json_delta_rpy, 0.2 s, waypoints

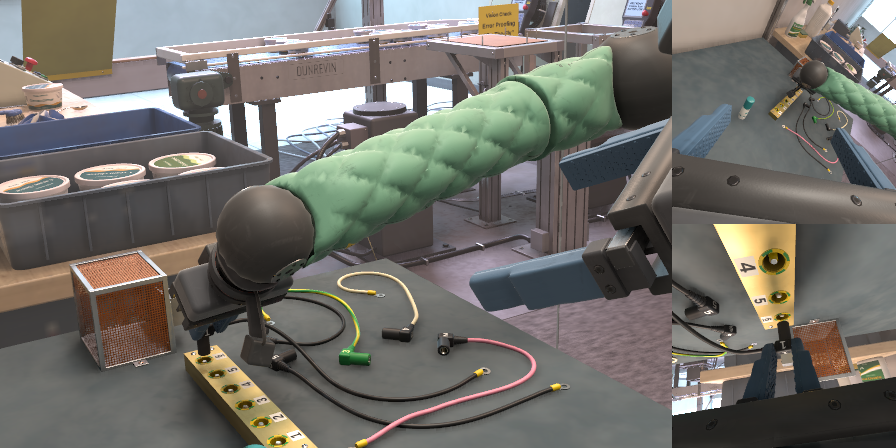R 1075 30 69, 51 -53 -68, 71 71 -2, 18. L 732 390 303, 77 -50 -39, -41 -86 30, 110. Camera 750 864 454, 20 -93 -30, -98 -19 -5

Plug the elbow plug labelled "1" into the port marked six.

{"right": {"position": {"x": 0.6, "y": 0.2, "z": -6.6}, "rotation": {"roll": -0.2, "pitch": 0.4, "yaw": 0.0}, "grip": 0.00}, "left": {"position": {"x": 0.1, "y": -0.1, "z": 0.0}, "rotation": {"roll": 0.1, "pitch": -0.1, "yaw": 0.0}}}
